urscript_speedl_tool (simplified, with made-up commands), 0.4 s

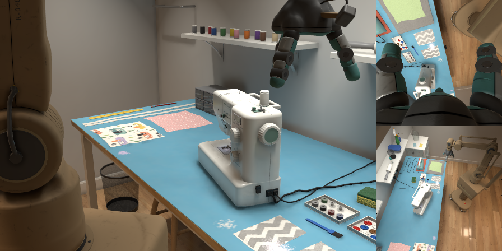R 193 120 668, 0 100 0, -97 0 23, 133, tips 0 -80 120, 70 40 120, -70 40 120. Camera 600, -1 31 95, 100 2 0

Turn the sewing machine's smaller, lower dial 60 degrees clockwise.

speedl(in_tool([0.000, 0.002, 0.092, 0.00, 0.00, 0.00]), a=5)
rq_move(0)
set_thumb([0.000, 0.000, 0.000])
set_index([0.000, 0.000, 0.000])
set_middle([0.000, 0.000, 0.000])
